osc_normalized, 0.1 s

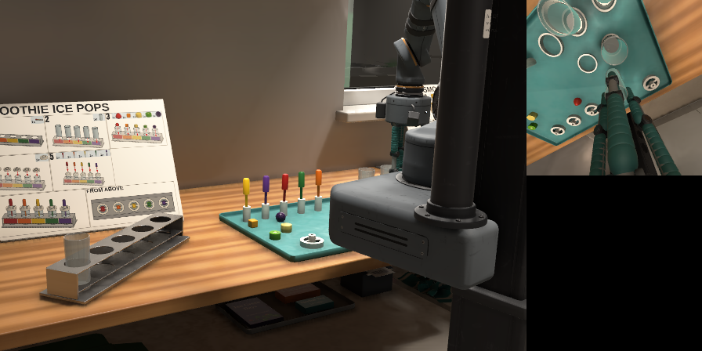R 401 -352 94, 0 0 -100, -4 -100 0, 38. Base. Camera -497 865 445, 73 -64 -23, -65 -76 2

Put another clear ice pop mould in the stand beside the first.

[0.022, 0.124, 0.056, 0.000, 0.000, 0.000, 0.47, 0.000, 0.000, 0.000]
